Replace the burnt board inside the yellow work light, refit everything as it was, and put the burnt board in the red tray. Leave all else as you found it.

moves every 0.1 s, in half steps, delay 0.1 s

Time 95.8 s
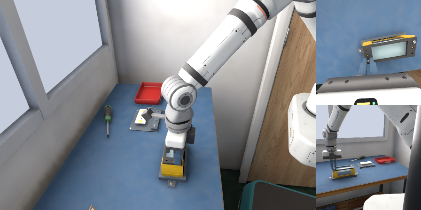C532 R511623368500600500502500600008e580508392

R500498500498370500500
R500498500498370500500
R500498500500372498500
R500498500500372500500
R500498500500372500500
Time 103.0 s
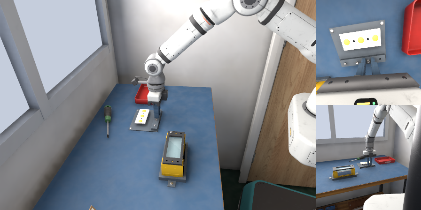C532 R495637447500600500520500598015e566522433

R500494500
R500488498500504500500
R504474488500518500500
R508460475500540500500
R511446455502572500500
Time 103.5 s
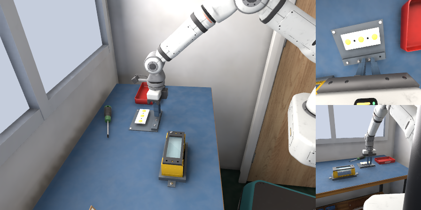C532 R495632445500600500532500595015e568519431

R516440440502598500500
R519446432502612500500
R521456431500616500500
R521474431500618500500
R519488430500618500500
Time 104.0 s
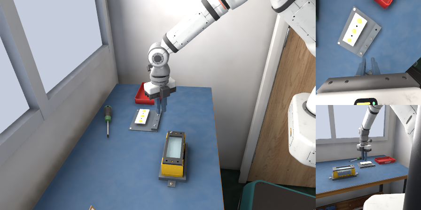C532 R500620429500600500595500530015e575509422

R519500430500618500500
R519502430500618500500
R519502430500618500500
R519502430502616500500
R519502434502610500500
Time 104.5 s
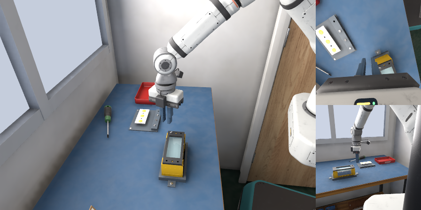C532 R505621411500600500576500435015e578506414

R517500442500598502500
R512500461500568502500
R505498479500540500500
R502500490
R501500496500506500500
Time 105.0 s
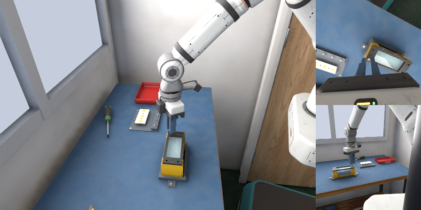C532 R507621402500600500532500405015e579505409

hold
hold
hold
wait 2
R500506502
R500512502
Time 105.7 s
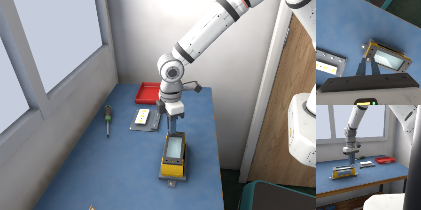C532 R507621402500600500532500405015e579505409

R502514500
R502510500
hold
hold
R500500500500500500485
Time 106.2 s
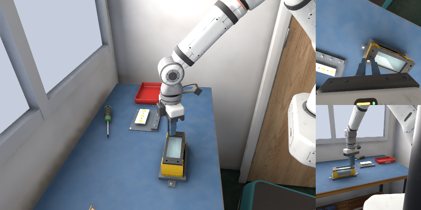C532 R507624402500600500532500405015e578506409

hold
hold
hold
hold
hold
R500500500498450500500
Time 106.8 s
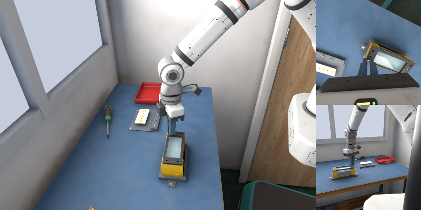C532 R507624402500600500532500405008e578506409

R500500500498400500500
R500500500500372500500
R500498500500370500500
R500498500500370500500
R500498500498372500500
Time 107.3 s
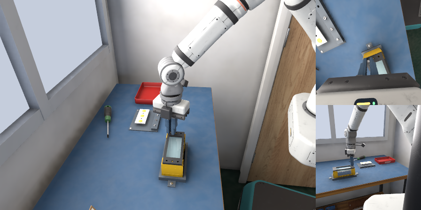C532 R507624402500600500597500475008e578506409

R500498500498372498500
R500498500500372498500
R500498500500370500500
R500498498498370500500
R500498498498370500500
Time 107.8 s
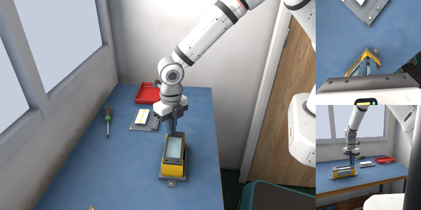C532 R507623402500600500564500576008e578506409

R500498500498372500500
R500498500500372500500
R500498500500372500500
R500498500500370500500
R502498500500370500500
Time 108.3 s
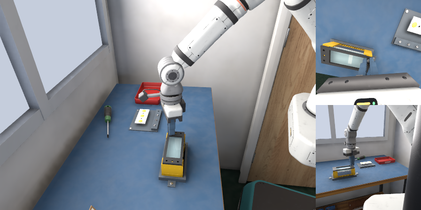C532 R507623402500600500459500591008e578506409

R502498500500370500500
R500498500500370498500
R500498500500372498500
R500498500498372500500
R502498500498370500500
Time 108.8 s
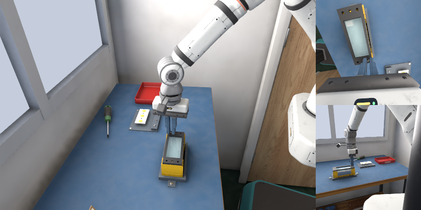C532 R507623402500600500400500503008e578506409

R502500500498370500500
R500498500500372500500
R500498500500372500500
R500498500500370500500
R500500500500386500510
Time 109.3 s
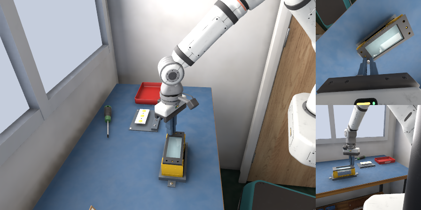C532 R507623402500600500454500411008e578505409

R500500500500470500507
R500500500500564500500
R500500500500618500500
R500498500500628500500
R500498500500628500500
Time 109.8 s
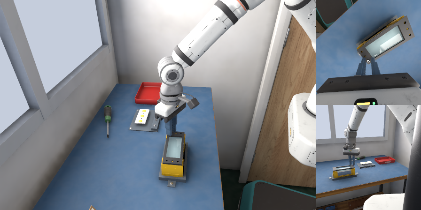C532 R507623402500600500422500437015e578506409

R500500500502630500500
R502502500502630500500
R502502498502628500500
R500500500500628500500
R500500500500630500500
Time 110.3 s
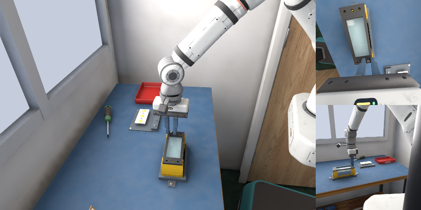C532 R507623402500600500409500543015e578506409

R500500500500630500500
R502500500502630500500
R500498500502628500500
R500498500502628500500
R500500500500628502500
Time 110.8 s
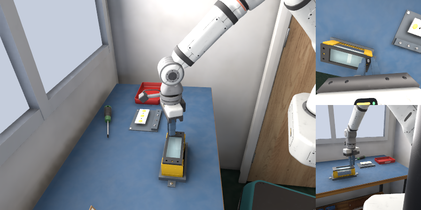C532 R507623402500600500499500600015e578506409

R500500500500630502500
R500500500500630500500
R500500500500630500500
R500500500502628500500
R502498500502628500500
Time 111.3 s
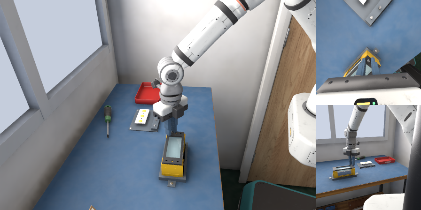C532 R507623402500600500590500544015e578506409

R500500500500628500500
R500500500500622500500
R500500500500580500500
R500500498502534500500
hold
